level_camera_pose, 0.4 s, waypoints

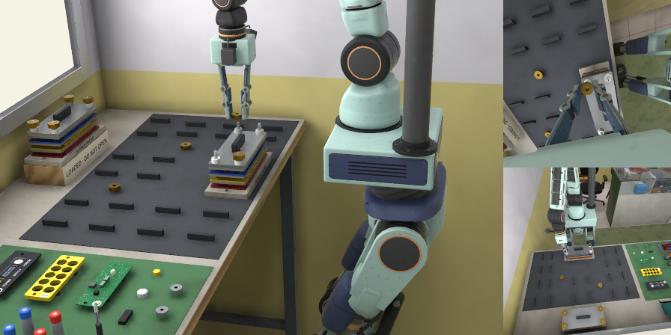R -66 642 1765, 0 100 1, 97 0 -26, 27. Base. Camera 776, -2 41 91, 100 5 0
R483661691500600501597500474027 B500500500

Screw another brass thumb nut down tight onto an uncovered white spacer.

R483664691500600501597500474016
